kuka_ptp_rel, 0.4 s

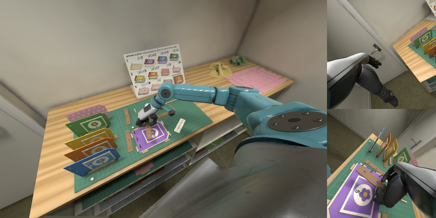R joints 50 53 -58 104 81 -56 -28, 451 -191 70, -3 1 -100, 41 91 0, 10, tips 18 29 107, 18 64 108, 6 44 63. L joints 0 88 51 121 93 -98 30, 361 417 413, 0 0 -100, -100 0 0, 96, tips 15 12 123, 21 -106 124, 4 -106 125. Torso joints 337. Base. Head -37 47. Camera 122 -48 572, 54 -41 -73, -60 -80 0

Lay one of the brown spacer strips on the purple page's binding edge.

R: PTP_REL {A1 3.49, A2 -7.89, A3 -3.73, A4 -5.51, A5 2.15, A6 -3.14, A7 -7.48}
R: GRIP(0.0)
L: PTP_REL {A1 -0.03, A2 0.02, A3 -0.04, A4 -0.06, A5 -0.02, A6 0.06, A7 -0.04}
